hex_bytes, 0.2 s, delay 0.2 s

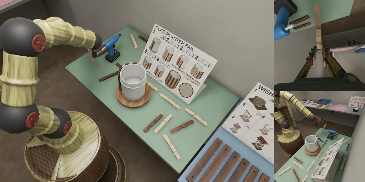R -305 804 904, -36 60 71, -89 -1 -45, 19. Base. Camera 1001, 0 83 55, 100 0 0

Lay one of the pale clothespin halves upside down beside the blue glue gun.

8A57F481581B58B800DE1800800800
